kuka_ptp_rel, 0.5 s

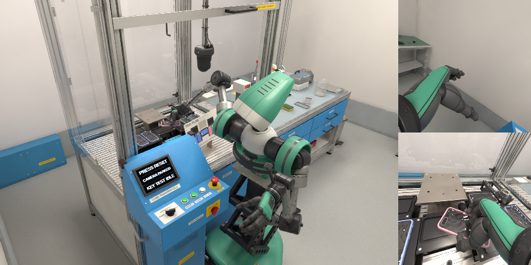R joints 46 145 -101 109 44 -23 151, 41 -771 114, 37 -27 -89, -55 -83 2, 39, tips 15 11 114, 15 84 113, 7 45 63, -10 43 56, -22 42 51. L joints 27 16 15 144 20 -91 68, 498 262 317, 69 -52 -50, -67 -73 -16, 96, tips 15 12 123, 21 -106 124, 4 -106 125, -13 -107 122, -28 -104 102. Torso joints 218. Base. Camera 1105 687 1093, -59 -63 -51, -74 68 1

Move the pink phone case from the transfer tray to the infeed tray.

R: PTP_REL {A1 -3.81, A2 -1.49, A3 3.77, A4 1.48, A5 12.47, A6 -14.01, A7 6.97}
R: GRIP(23.7)
L: PTP_REL {A1 0.06, A2 0.01, A3 -0.01, A4 0.03, A5 0.00, A6 -0.07, A7 0.02}
